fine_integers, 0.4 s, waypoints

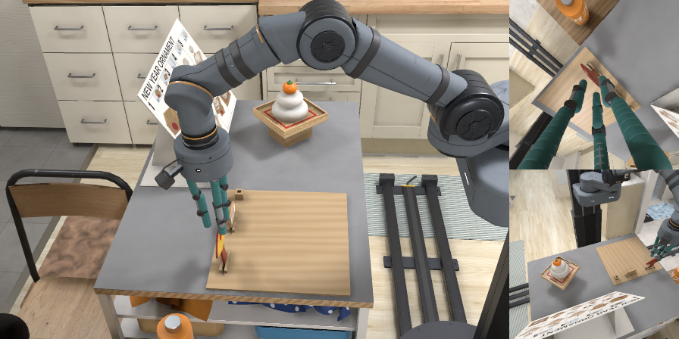R 629 154 128, -7 0 -100, 100 -2 -6, 30. Camera 437 951 892, 11 -78 -62, -99 -10 -5
62938,15435,12761,-22153,-21635,740,2974

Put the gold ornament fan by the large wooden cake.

62954,15466,11759,-22112,-21701,602,2978
